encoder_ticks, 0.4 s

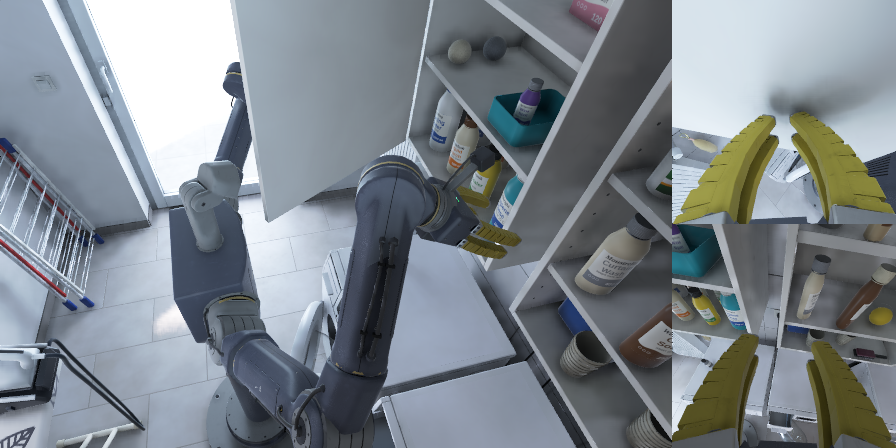R joints 154 50 -90 86 -124 117 -4, 503 -381 844, 84 1 -54, 2 -100 0, 65. L joints 119 60 -42 134 -92 95 16, 318 183 645, 56 -65 -51, -76 -65 0, 17. Camera 114 -728 1343, 21 63 -74, 95 -30 2
3803,2623,1022,3030,633,3378,2004,65,3399,2736,1569,3568,1005,3130,2225,17

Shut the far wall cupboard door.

3803,2623,1023,3030,634,3378,2003,64,3435,2566,1457,3558,827,3130,2382,16
